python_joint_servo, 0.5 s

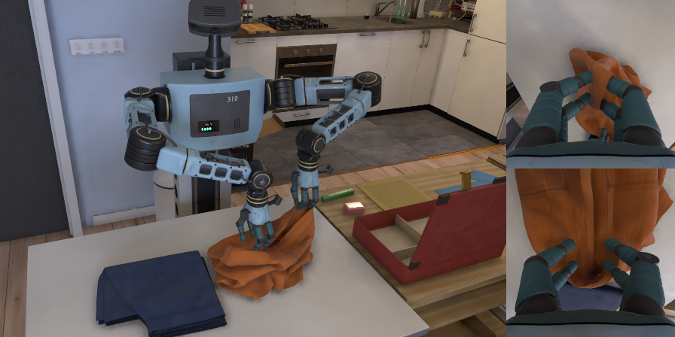R joints 89 13 -106 94 88 -75 63, 418 13 869, -1 -1 -100, 95 30 -1, 40, tips 18 -29 131, 19 28 131, -19 28 131, -19 -28 131. L joints 114 62 -126 135 -93 72 70, 342 207 911, 0 0 -100, 100 0 0, 0, tips 19 8 128, 19 -3 127, -19 -5 128, -19 7 129. Torso joints 696. Base. Camera 1398 -405 1677, -82 34 -47, 36 93 4
right.servo_j([1.558, 0.225, -1.842, 1.633, 1.543, -1.305, 1.105])
right.gripper.move(0.040)
right.move_thumb(0.018, -0.029, 0.131)
right.move_index(0.019, 0.028, 0.131)
right.move_middle(-0.019, 0.028, 0.131)
right.move_ring(-0.019, -0.028, 0.131)
left.servo_j([1.983, 1.082, -2.202, 2.355, -1.623, 1.250, 1.224])
left.gripper.move(0.000)
left.move_thumb(0.019, 0.008, 0.128)
left.move_index(0.019, -0.003, 0.127)
left.move_middle(-0.019, -0.005, 0.128)
left.move_ring(-0.019, 0.007, 0.129)
torso.move(0.696)
base.move(0.000, 0.000, 0.000)

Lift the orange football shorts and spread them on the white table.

right.servo_j([1.499, 0.226, -1.879, 1.601, 1.489, -1.254, 1.091])
right.gripper.move(0.041)
right.move_middle(-0.019, 0.029, 0.131)
right.move_ring(-0.019, -0.029, 0.131)
left.servo_j([1.983, 1.082, -2.202, 2.354, -1.622, 1.250, 1.224])
left.move_thumb(0.018, -0.014, 0.115)
left.move_index(0.019, 0.027, 0.103)
left.move_middle(-0.019, 0.027, 0.103)
left.move_ring(-0.019, -0.027, 0.103)
